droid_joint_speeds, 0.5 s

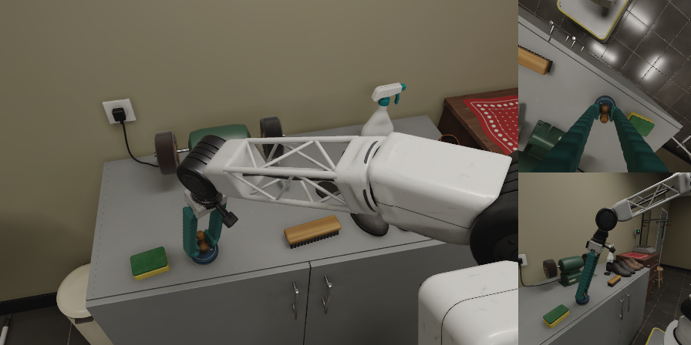R joints -46 5 111 -8 47 23, 590 480 61, 29 15 -95, -46 89 0, 32. Torso joints 185. Camera -69 399 970, 69 -9 -71, -17 -98 -4

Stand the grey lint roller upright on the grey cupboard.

[0.00, 0.00, 0.00, 0.00, 0.00, 0.00, 0.68, 0.000]
